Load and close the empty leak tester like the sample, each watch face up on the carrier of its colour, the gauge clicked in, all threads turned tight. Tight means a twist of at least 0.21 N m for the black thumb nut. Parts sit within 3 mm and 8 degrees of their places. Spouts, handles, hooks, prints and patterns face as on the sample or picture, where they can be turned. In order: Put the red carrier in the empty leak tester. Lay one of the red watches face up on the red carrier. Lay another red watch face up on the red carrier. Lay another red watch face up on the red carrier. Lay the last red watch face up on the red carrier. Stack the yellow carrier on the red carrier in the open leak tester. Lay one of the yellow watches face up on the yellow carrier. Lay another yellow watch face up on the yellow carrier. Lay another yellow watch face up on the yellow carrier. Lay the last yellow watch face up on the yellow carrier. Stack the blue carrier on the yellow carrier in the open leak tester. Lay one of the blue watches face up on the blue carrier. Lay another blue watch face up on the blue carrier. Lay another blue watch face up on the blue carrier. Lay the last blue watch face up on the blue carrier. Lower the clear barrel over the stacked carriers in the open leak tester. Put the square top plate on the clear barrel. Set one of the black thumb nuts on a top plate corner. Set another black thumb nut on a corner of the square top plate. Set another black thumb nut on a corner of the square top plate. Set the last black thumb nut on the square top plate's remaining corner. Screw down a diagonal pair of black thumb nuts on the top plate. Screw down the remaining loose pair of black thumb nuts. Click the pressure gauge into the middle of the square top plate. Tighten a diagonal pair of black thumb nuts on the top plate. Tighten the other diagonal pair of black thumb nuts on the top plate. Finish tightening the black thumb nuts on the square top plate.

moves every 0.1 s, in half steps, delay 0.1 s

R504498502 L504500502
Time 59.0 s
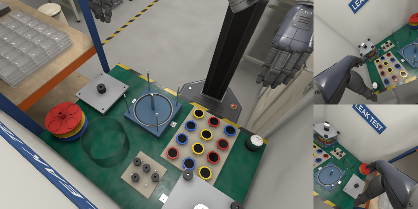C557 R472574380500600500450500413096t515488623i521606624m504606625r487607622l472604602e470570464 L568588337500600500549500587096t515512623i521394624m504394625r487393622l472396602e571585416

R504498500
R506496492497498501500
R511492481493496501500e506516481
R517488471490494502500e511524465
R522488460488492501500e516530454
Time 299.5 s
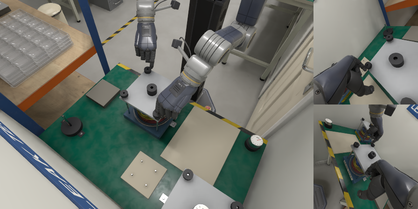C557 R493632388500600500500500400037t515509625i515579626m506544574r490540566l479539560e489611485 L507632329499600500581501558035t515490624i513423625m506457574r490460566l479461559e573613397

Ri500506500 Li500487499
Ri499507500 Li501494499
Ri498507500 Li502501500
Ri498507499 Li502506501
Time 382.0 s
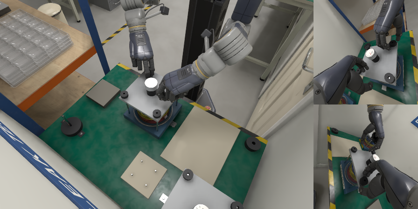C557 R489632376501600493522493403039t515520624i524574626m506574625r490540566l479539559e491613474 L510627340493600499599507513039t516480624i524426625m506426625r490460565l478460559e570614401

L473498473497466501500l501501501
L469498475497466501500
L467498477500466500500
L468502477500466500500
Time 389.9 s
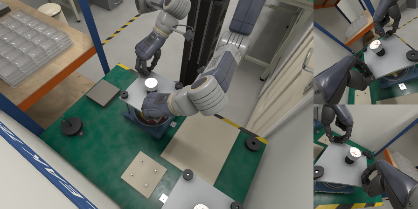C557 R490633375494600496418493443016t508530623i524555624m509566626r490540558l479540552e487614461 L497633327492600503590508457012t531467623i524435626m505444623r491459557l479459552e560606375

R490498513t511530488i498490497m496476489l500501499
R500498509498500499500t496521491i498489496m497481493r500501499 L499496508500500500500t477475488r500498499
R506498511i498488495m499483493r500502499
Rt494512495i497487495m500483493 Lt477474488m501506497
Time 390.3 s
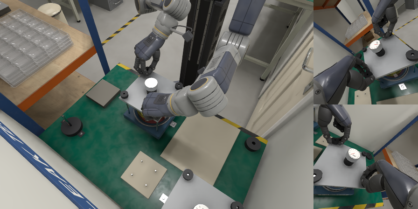C557 R490633374494600494417492444000t525549618i523555624m506562626r490541556l478541551e487614460 L497633327492600503590509457012t531468623i524436626m505445623r490457556l478459551e560606374

Rt494512494i497486494 L501496507
Rt494513494i497484494m498481492
Rt495511495i498485494m500482492 Lt486482494i498511496m500507497
Rt492499500i499495497m500491495r500499502l500499501 Lt498496499i500502499m500505498
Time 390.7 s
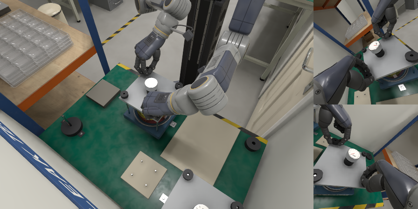C557 R490632374494600493417491444000t526550618i523556625m505563627r490543556l478541551e487614460 L497633328492600503590509457014t528468623i524437625m505440625r490457556l478459551e560606375

Rt490478504i501513500m500506498r500499504l501498506 Lt503501500i500498501m500502499
Rt489466505i501521501m500514499r500498509l501498505 Lt502502500i500497501m500501499
Rt488462506i501521502m500514500l500499503 Lt500503500i500496500m500499499
Rt488465503m500509500l500500502 Lt497505500i500494499m500494499r500501501l500500501
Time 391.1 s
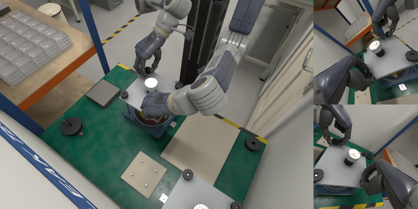C557 R490632375494600494417492444027t520529622i524572626m506572625r490541563l479539556e487614460 L497633327492600503590509457018t531470623i524434626m505440625r490457556l478459551e560606374

Rt497489501i499503500r500500502 Lt491514501i500488499m500482499r500502504l500500503
Rt501501501l500500502 Lt489511501i500491500m501480500r500501503l500501503
Rt502507500 Lt490508501m501488501r500501506l501502505
Rt501506500i500499499m500499500l500500502 Lt493503500m501498501l500501503
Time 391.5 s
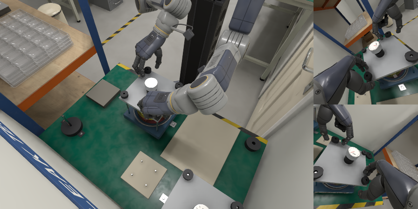C557 R490633375494600494417492444051t514512624i523578626m506578625r490540566l478539558e487614460 L497633328492600503590509456045t522482624i524423625m505421624r490458559l478459554e559605374

Lt496501500l500500503
Rl501500501 Lt497500500m500502500r500500502l500500502
R498496504 L500496504r500500502
R495486507502502501500 L502488505499502497500r500500502
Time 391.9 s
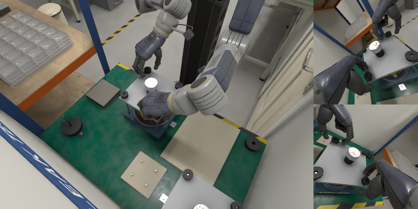C557 R490633375495600494417492444046t515516624i523577625m506577625r490540566l479539559e487614460 L497633327492600503590509456046t516484624i524423625m506422625r490459564l478460558e559605374

R494476508504504500500 L503476508l501500501
R496468505 L502466505501502498500r500501501
R498468504 L501466503
R501476503 L501478503l500501501
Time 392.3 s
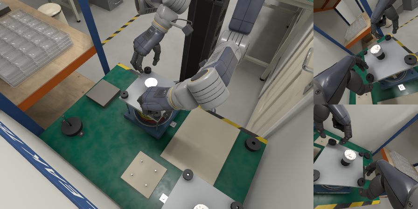C557 R489627376495600496416493446046t515516624i523577625m506577625r490540566l479539559e487614458 L498627328493600503589507455046t515484624i524423625m506422625r490460566l479460559e559605373

L501490503
R501496503
hold
hold
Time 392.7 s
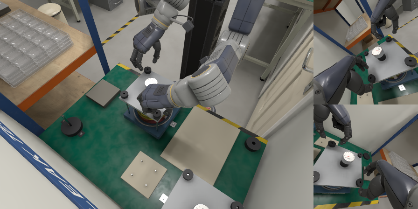C557 R489625376495600496416493445046t515516624i523577625m506577625r490540566l479539559e487614456 L498625328493600503589507455046t515484624i524423625m506422625r490460566l479461560e558604372

R501500503499488502500t500501500i500499500m500499500 L504482502500498500500t500499500i499502500m500501500
R501500503499478502500t500503500 L510468502498494499500t500496500
R501502503500470500500t501514498i500493499m500494499r500500498l500500498 L526466505498482499500t501486498i499507499m500506499r500499498l500499498
R499502502500466500500t500503500i500498500m500499500r500499500l500499500 L544474509501470498500t500497500i500502500m500501500r500499500l500500499
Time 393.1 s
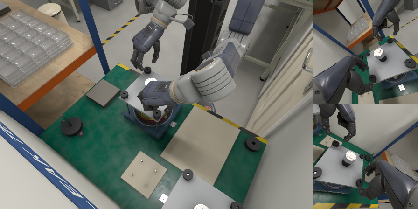C557 R489625376494600496423493436042t515518624i523576625m506576625r490540566l479539559e487614459 L499621328494600502591507458042t515481624i523425625m506423625r490460566l479461560e558604372

R498502504500464500500t501513498i500493499m500493499r500500498l500500499 L553482508501464498500t501487498i500508499m500507499r500500498l500500498
R501500503498464499500t500495501i500501501m500501501r500500501l500500501 L556486507501464498500t499505501i500499501m500500501r500500501l500500501
R499500502498464499500 L554488506502464496500t499506501
R499502502500464500500 L554488506502464496500i500496500
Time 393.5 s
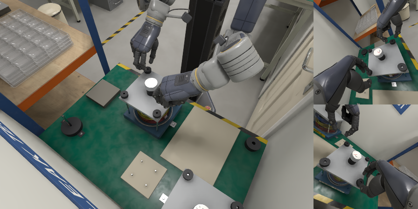C557 R489626376496600494443493418032t515525624i523572625m506572625r490540565l479539559e487614466 L511617329494600501599506484031t516474624i523429625m506428625r490460565l478461559e563608379

R499502502500464500500i500501500m500501500 L554488506500464496500
R499502502500464500500 L554488506499464497500
R501502503500464500500 L553488508501464498500
R501502503500464500500 L553488508501464498500
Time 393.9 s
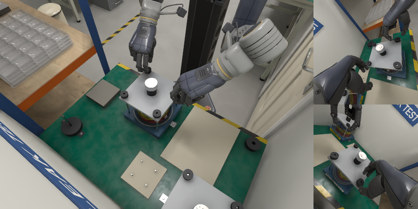C557 R489626376498600494468494406038t515520624i523573626m506574625r490540566l479539559e489614472 L523615330496600500599504512038t515480624i523426625m506426626r490459566l478461560e567611386

R499502502498464499500 L554488506500464496500
R499502502498464499500 L554488506500464496500
R499502502500464500500 L554488506501464498500
R499504502500464500500 L551488507501466498500
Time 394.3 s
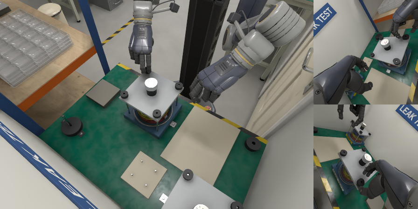C557 R489627376500600493495493400038t515520624i523573626m506574625r490540566l479539559e490613474 L535612332498600500592502539038t515480624i523426625m506426626r490459566l478461560e571613393

R499506502500464500500 L543490506502472496500
R501510503499468502500 L531492503501478498500
R501520503499480502500 L519496502501486498500
R499526502500492500500 L509496504499494497500
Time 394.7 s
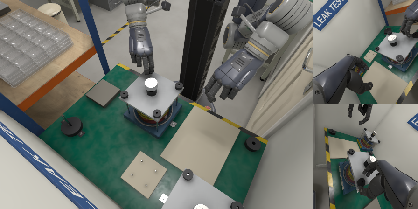C557 R489629376501600493519493402038t515520624i523573626m506574625r490540566l479539559e491613473 L543611332499600500582501557038t515480624i523426625m506426626r490459566l478461560e572613397

R499520502
R501510503 L501500503500500500500
hold
hold
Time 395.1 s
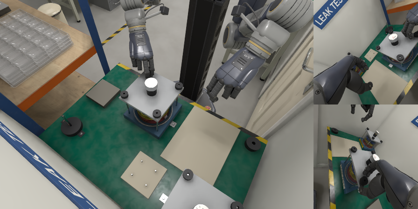C557 R489633376501600493521493402038t515520624i523573626m506574625r490540566l479539559e491613474 L544610333500600500582500558038t515480624i523426625m506426626r490459566l478461560e572614398

hold
Rt500505500i500494500m500495500
hold
Rt500505500i500494500m500495500
Rt500504500i500494500m500495500
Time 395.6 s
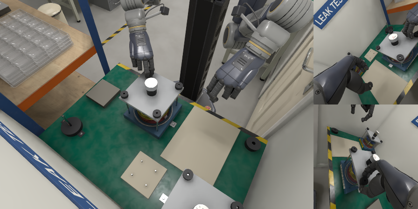C557 R489633376501600493521493402029t515524624i523568626m506570625r490540566l479539559e491613474 L544610332500600500582500558038t515480624i523426625m506426626r490459566l478461560e572614398

Rt500504500i500494500m500495500
Rt500499500i500494500m500495500
Ri500499500m500495500
Rm500495500
Rt500508498i499494498m500497498
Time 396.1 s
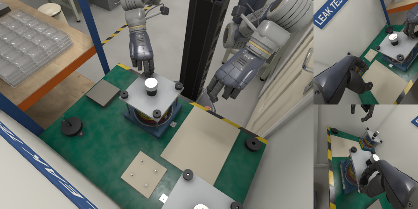C557 R489632376501600493521493402024t515524624i524564626m506563626r490540566l479539559e491613474 L544610332500600500582500558038t515480624i523426625m506426626r490459566l478461560e572614398

Rt501520495i498488496m500493496r500500497l500501498
Rt502524493i498486496m500490495l501500497
Ri498487496r500500497l501501497
R501500503500520500500r500500497l501501498
R501500503500556500500r500500497l500500498
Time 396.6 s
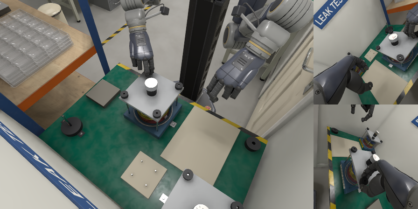C557 R489633376501600493519493402019t515527624i524562626m507562625r490540563l479540556e491613474 L544610332500600500582500558038t515480624i523426625m506426626r490459566l478461560e572614398

R500500504500580500500r500500497l500500498
R500500504500588500500t507525492i497486495m499487494r500500497l500500498
R497502503500590500500t510528490i497484494m498483492l500501498
R496502505500596500500t511529489m498480491r500501498l500501498
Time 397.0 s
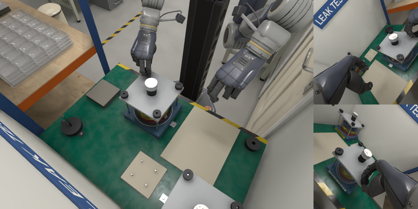C557 R490633376498600494463494407018t509529623i524560625m507565626r490540559l479540554e490613476 L544610332500600500582500558038t515480624i523426625m506426626r490459566l478461560e572614398

R495500507500602500500t513529489r500501498l500501498
R495498507501578503500t517529489
R491498509i497489495m498478489r499501499l500501499
R490498513502512501500
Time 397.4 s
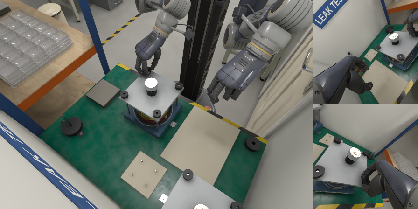C557 R490633374494600495418492443013t515532623i524554624m507566626r490541557l478541551e487614461 L544611332500600500582500558038t515480624i523426625m506426626r490459566l478461560e572614398

Rt502524490i498490496m498474488r500501499
Rt495514494i498490496m498481492r500502499
R499498506500500500500
Rt493514494i497487495m503483493
